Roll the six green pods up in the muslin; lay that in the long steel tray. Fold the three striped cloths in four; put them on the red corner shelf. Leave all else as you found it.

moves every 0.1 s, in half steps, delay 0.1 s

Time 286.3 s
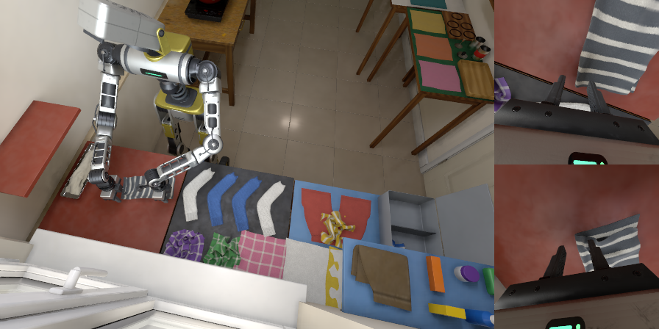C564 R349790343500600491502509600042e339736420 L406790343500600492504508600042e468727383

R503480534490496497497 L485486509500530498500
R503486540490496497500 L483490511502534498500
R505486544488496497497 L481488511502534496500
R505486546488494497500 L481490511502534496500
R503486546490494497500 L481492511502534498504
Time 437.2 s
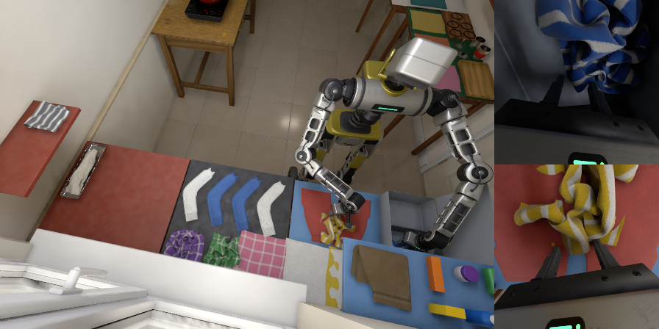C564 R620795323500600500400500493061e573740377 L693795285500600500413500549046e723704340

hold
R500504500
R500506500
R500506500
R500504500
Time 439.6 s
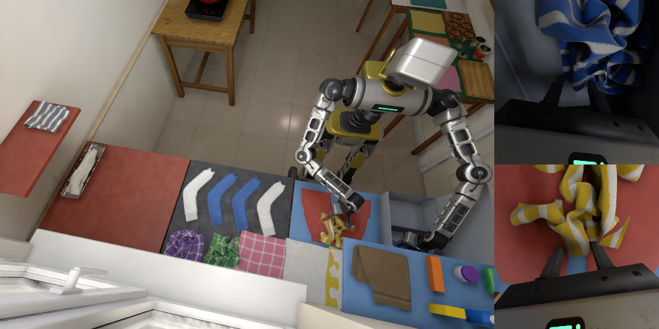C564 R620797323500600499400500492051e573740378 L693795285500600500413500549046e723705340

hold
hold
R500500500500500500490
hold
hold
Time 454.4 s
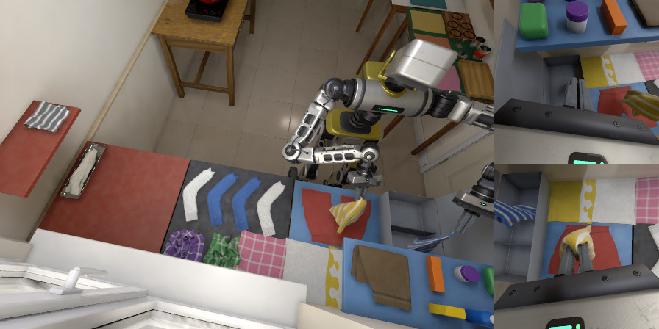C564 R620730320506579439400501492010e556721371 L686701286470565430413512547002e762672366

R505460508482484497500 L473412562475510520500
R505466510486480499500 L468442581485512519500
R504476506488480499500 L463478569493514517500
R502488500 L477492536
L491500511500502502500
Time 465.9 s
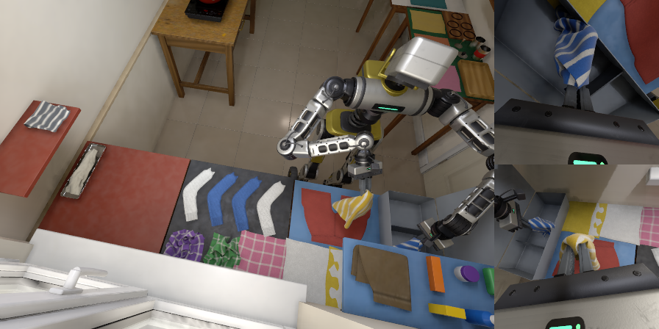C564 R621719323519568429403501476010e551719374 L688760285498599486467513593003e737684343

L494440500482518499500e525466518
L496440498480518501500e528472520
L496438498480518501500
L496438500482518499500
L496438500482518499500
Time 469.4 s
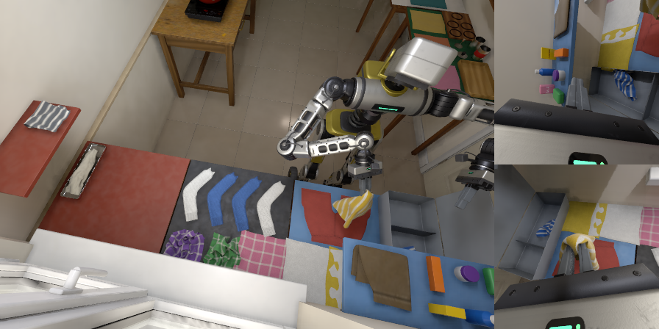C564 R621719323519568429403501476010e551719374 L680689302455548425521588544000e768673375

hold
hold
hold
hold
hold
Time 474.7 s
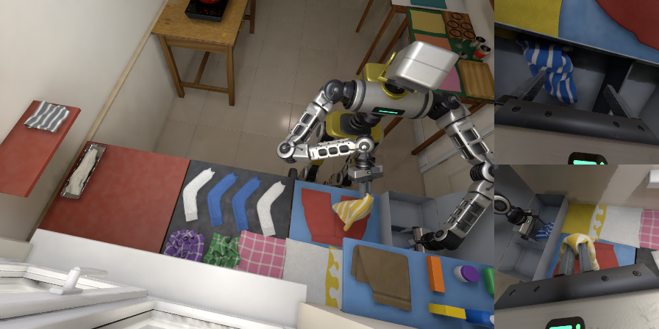C564 R621719318518568429403501476010e550719369 L683778283488599502519500598109e729696336

L504500528 B514500500
L504500528 B514500500
L504500528 B514500500
L504500526 B513500500
L504500522 B511500500
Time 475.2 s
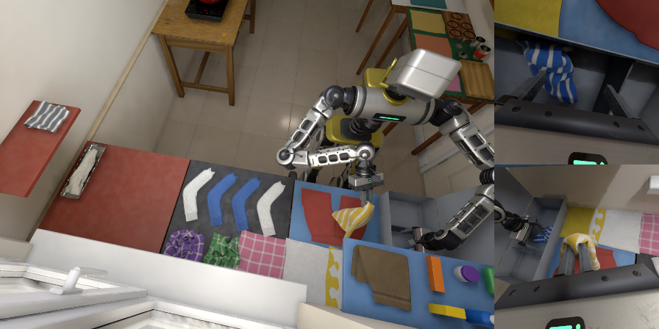C564 R620719311519568429403501476010e549719362 L683778283488599502519500598109e734694331

L501500520 B509500500
L501500516 B507500500
L501500508 B505500500
hold
hold
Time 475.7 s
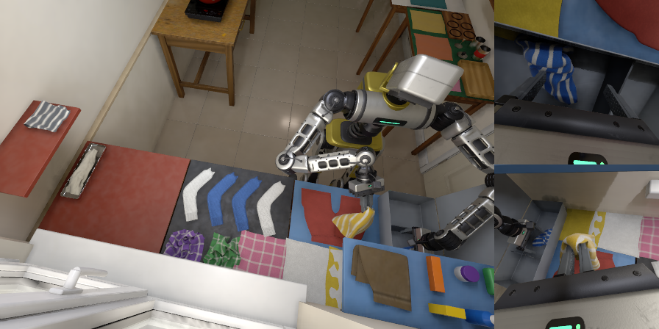C564 R619719306518568429403501476010e548719357 L683778283488599502519500598109e737694328

hold
hold
hold
hold
hold
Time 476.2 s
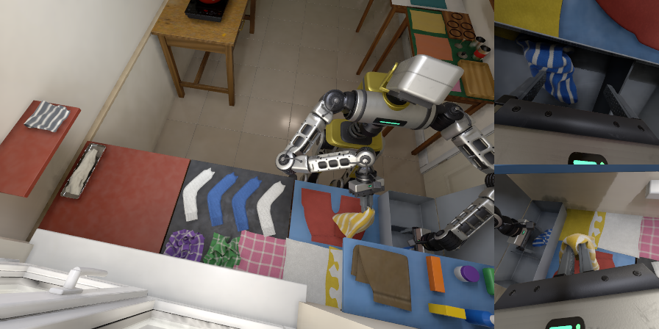C564 R619719306518568429403501476010e548719357 L683778283488599502519500598109e737694328

hold
hold
hold
hold
hold
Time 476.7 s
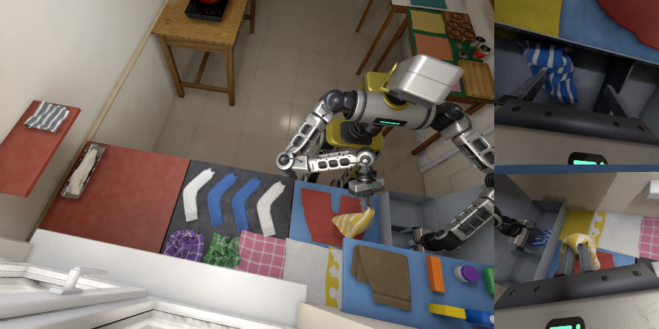C564 R619719306519568429403501476010e548719357 L683778283488599502519500598109e737694328

hold
hold
hold
hold
hold
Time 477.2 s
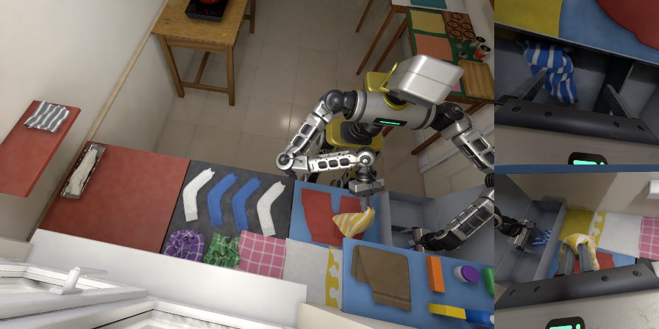C564 R619719306519568429403501476010e548719357 L683778283488599502519500598109e737694328

hold
hold
hold
hold
hold
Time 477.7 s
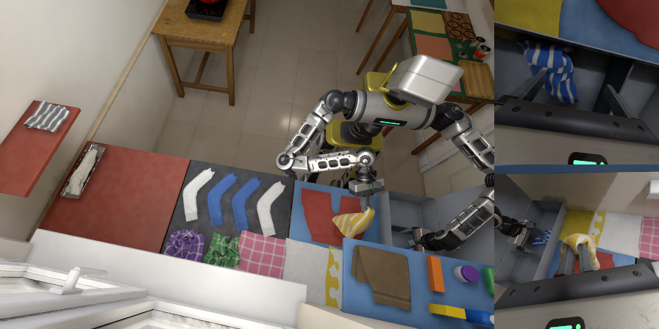C564 R619719306518568429403501476010e548719357 L683778283488599502519500598109e737694328

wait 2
L500500498
L497504490
L493510482
L490516473
L489518463500500502500
L489520461
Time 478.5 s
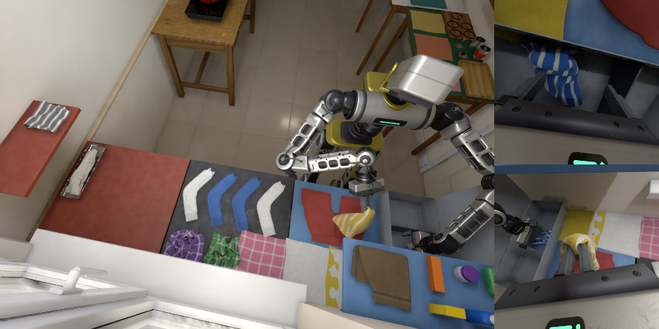C564 R619719306518568429403501476010e548719357 L682780279488599502519500598109e733696326

L489524463
L488530469500500502500
L490534473
L492538479
L493540486498500502500
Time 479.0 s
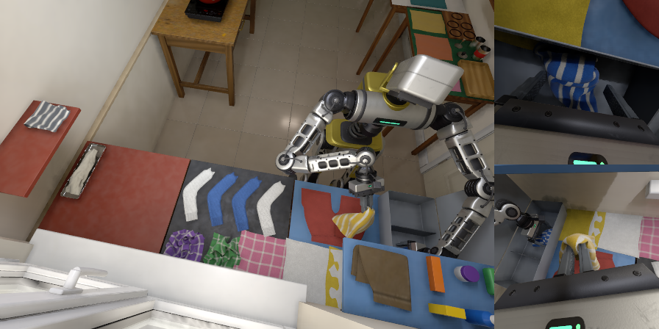C564 R619719306518568429403501476010e548719357 L679787269486599503519499598109e722703323

L493534492
L498524494
L500512498500500500500
hold
L500500500
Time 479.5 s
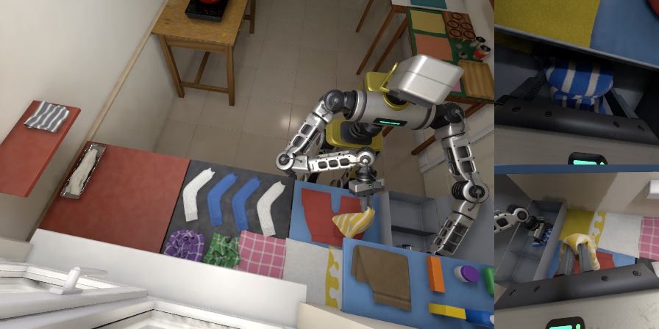C564 R619719306519568429403501476010e548719357 L678795267485599503519500598109e716709323

hold
hold
L500504500
L500506500500500500492
L500508500
hold
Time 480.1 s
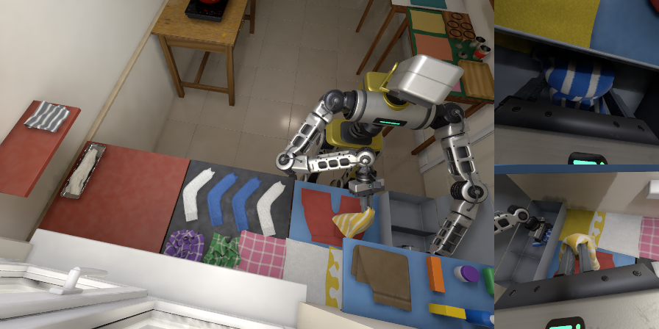C564 R619719306518568429403501476010e548719357 L678796267485599503519500598102e715710323

hold
L498500498500500500490
L498500498500500500490
L500502500500500500494
hold
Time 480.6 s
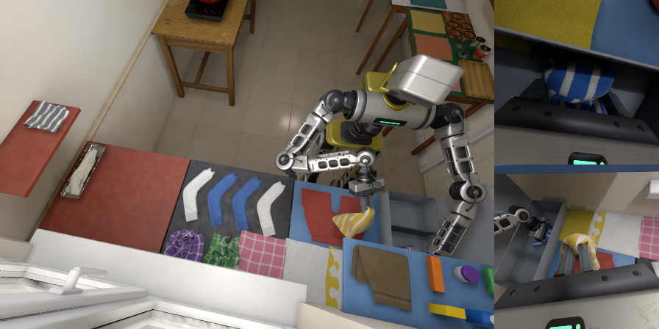C564 R619719306518568429403501476010e548719357 L678797267485599503519500598092e714710323

hold
hold
L500500500498500500490
L500500500498500500490
L500500498500500500497
hold
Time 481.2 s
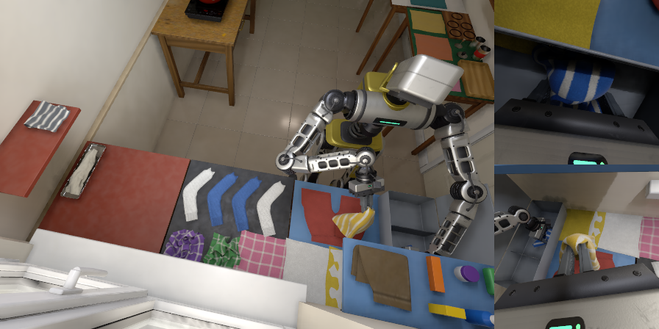C564 R619719306519568429403501476010e548719357 L678797267485599503519500598076e715710324

hold
hold
L500500500500500500490
L500500500500500500490
L500500500500500500495
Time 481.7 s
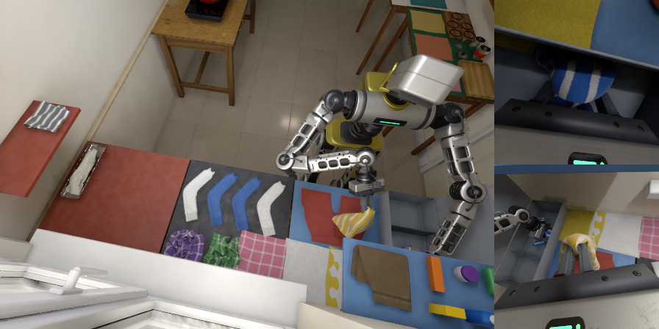C564 R619719306518568429403501476010e548719357 L678797267485599503519500598063e714710324

hold
L500500500500500500490
L500500498500500500490
L500500498498500500496
L500502500
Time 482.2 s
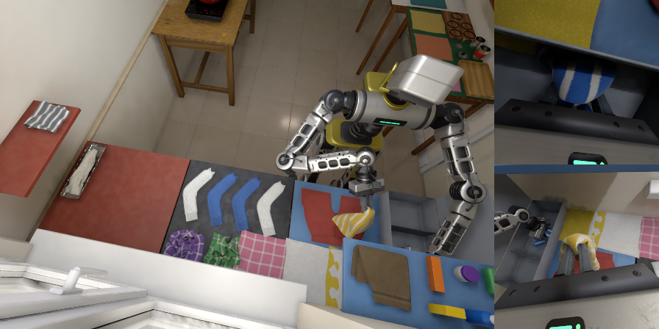C564 R619719306518568429403501476010e548719357 L678796267485599503519500598048e714710323

hold
hold
L500502500502500500490
hold
L500500500500500500497
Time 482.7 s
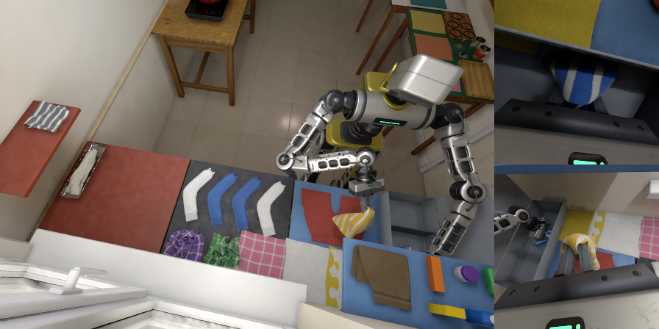C564 R619719306518568429403501476010e548719357 L678797267485599503519500598035e714710324

hold
L500502498498500500490
hold
L500502500500500500497
hold
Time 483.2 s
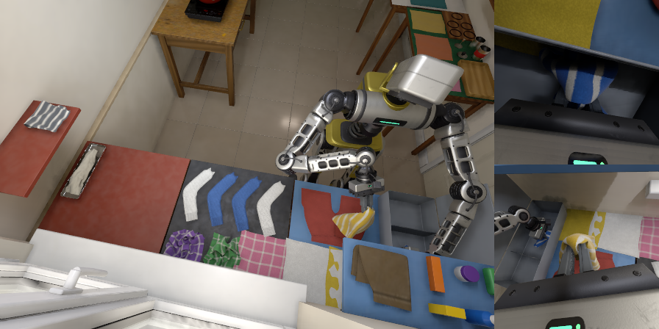C564 R619719306519568429403501476010e548719357 L678796267485599503519500598023e715710324

L500502500500500502490
hold
L500502498500500500496
hold
L500502500500500500494
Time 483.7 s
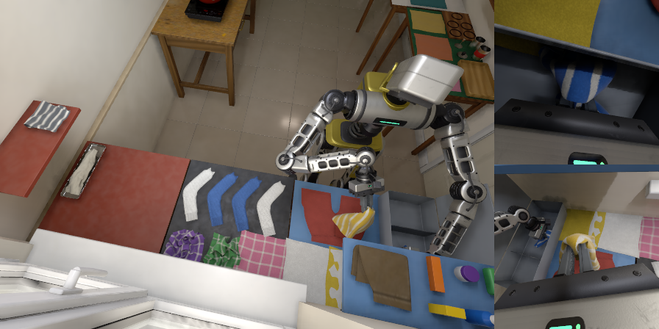C564 R619719306518568429403501476010e548719357 L678796267485599503519500598012e715710324

L500502500498500500494
hold
L500502498500500500500
hold
hold
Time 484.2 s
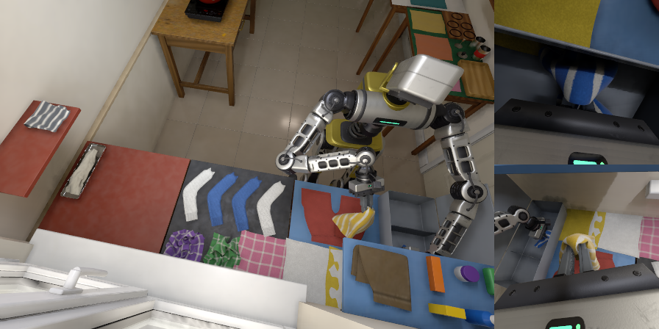C564 R619719306518568429403501476010e548719357 L678796267485599503519500598007e715710324

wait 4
L502502500500500498500
L508502499500500496500
L512502499498498494500e504490498
L516502499497498492500e504488498
L516502501500498494500
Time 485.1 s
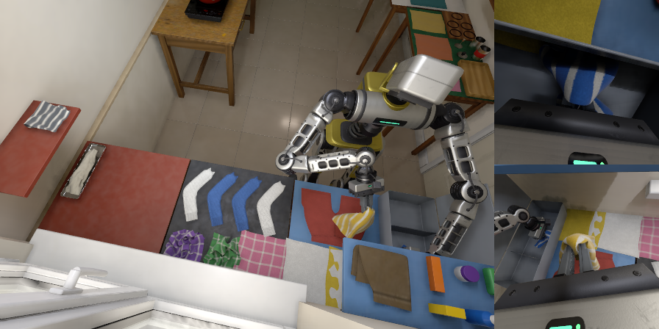C564 R619719306519568429403501476010e548719357 L679796267487599502518500598007e715709323

L516500501500498494500
L516500499499498492500
L514500499499498492500
L512500501500498494500
L512500501500500494500
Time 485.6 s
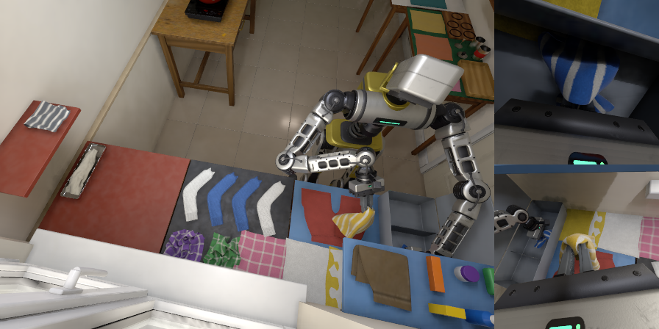C564 R619719306518568429403501476010e548719357 L683796267493600501516500599007e716708323

L512500499498500494500
L512500499498498494500
L514500501500498494500
L514500501500498494500
L514500501499498492500
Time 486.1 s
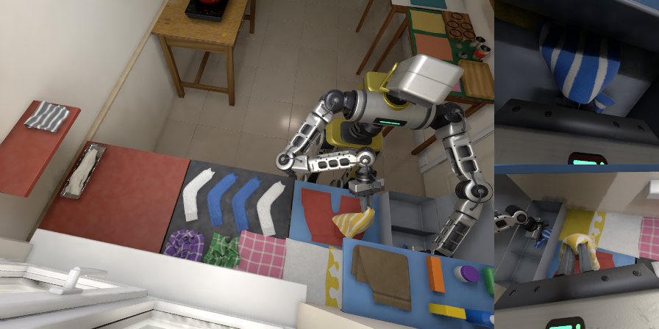C564 R619719306518568429403501476010e548719357 L686796267499600500515500599007e717707323

L514500501499498492500
L512498501500498494500
L514500503500498494500
L512500503499496492500
L512500503499496492500
